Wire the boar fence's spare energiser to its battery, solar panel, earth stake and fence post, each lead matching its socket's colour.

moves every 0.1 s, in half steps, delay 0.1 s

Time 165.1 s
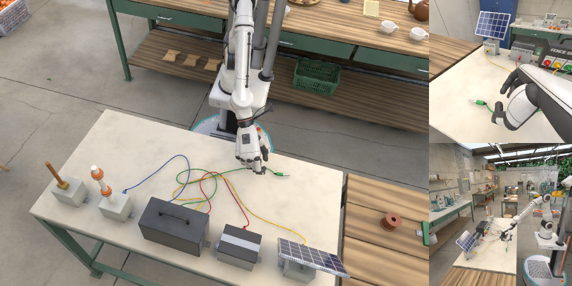C552 R558771430548587493480503402013t524542655i525591657m509562605r486557593l470555584e529652550

R538518508498484510500
R518512503498492506500
hold
hold
hold
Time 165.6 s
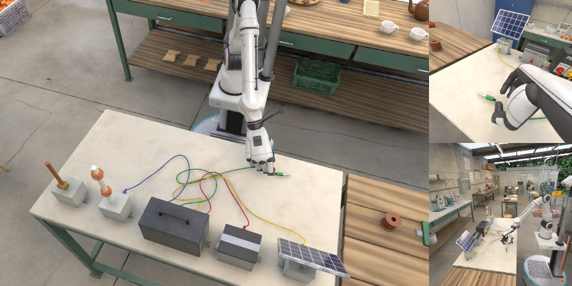C552 R565775432541591496490501401013t524542655i525591657m509562605r486557593l470555584e531653548

hold
hold
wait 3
R515512491
R530526480499498497500
R531536483
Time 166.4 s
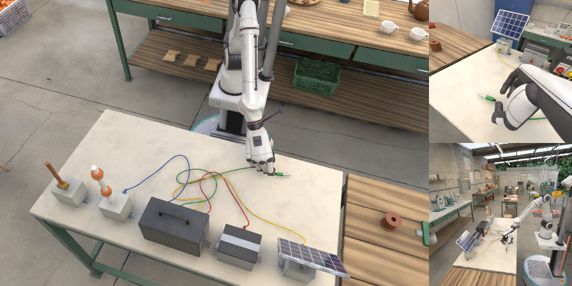C552 R566775431542591496490500401013t524542655i525591657m509562605r486557593l470555584e531653546

R522532490
R514528497
R507524499
R502520501
R499514502
